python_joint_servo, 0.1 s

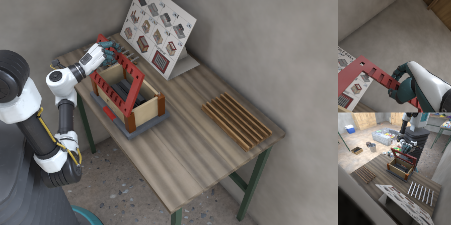R joints -14 11 110 -87 -62 87, 382 -406 282, 44 -77 -47, 26 -39 88, 27, tips 15 26 124, 23 69 125, 6 69 124, -10 43 56, -22 42 51. Torso joints 451. Base. Camera -590 -498 1071, 65 -7 -76, -10 -99 0
arm.servo_j([-0.247, 0.184, 1.924, -1.522, -1.088, 1.515])
arm.gripper.move(0.027)
arm.move_thumb(0.015, 0.026, 0.124)
arm.move_index(0.023, 0.069, 0.125)
arm.move_middle(0.006, 0.069, 0.124)
arm.move_ring(-0.010, 0.043, 0.056)
arm.move_little(-0.022, 0.042, 0.051)
torso.move(0.451)
base.move(0.000, 0.000, 0.000)

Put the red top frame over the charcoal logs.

arm.servo_j([-0.198, 0.221, 1.944, -1.290, -1.118, 1.368])
arm.gripper.move(0.012)
arm.move_thumb(0.016, 0.056, 0.112)
arm.move_index(0.022, 0.056, 0.122)
arm.move_middle(0.006, 0.060, 0.121)
arm.move_ring(-0.011, 0.042, 0.056)
arm.move_little(-0.022, 0.042, 0.050)
